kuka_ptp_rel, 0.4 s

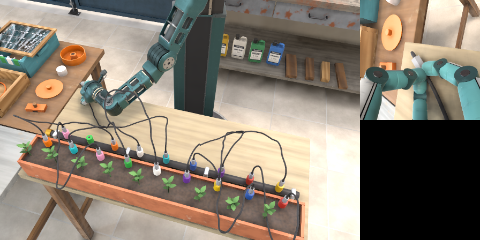R joints 53 27 43 -92 -82 -70, 180 -495 18, -53 -54 -65, 46 46 -76, 0, tips 0 0 143, 10 6 150, -10 6 150. Torso joints 686. Base. Camera 1106 -78 982, -63 0 -78, 0 100 0

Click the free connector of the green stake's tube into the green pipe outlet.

PTP_REL {A1 0.02, A2 0.04, A3 -0.08, A4 0.00, A5 0.02, A6 0.02}
GRIP(37.8)
SET_thumb({thumb_x 0.0, thumb_y 3.3, thumb_z -3.4})
SET_index({index_x -3.2, index_y -2.1, index_z -5.4})
SET_middle({middle_x 3.2, middle_y -2.1, middle_z -5.4})
